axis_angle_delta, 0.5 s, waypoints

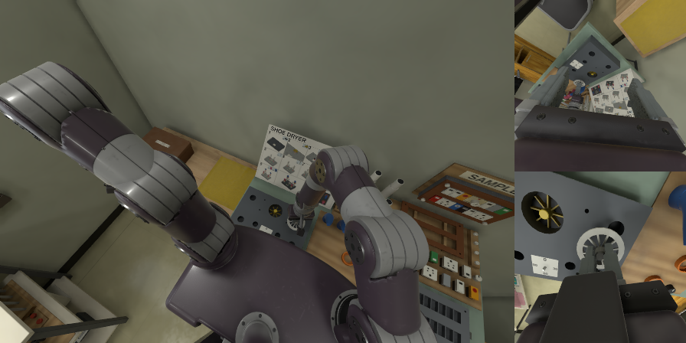R 334 10 108, 1 0 -100, 45 -89 0, 16. L 145 436 353, 25 -37 -90, 82 57 -1, 94. Base. Camera 3 34 967, 47 24 -85, 45 -89 0

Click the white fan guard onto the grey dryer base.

right position: 1.8 9.6 -0.6; rotation: 0.07 -0.02 1.00 4.9; gripper: 0.1
left position: 0.0 0.0 0.0; rotation: -0.86 -0.51 -0.02 0.1
base: 0.0 0.0 0.0
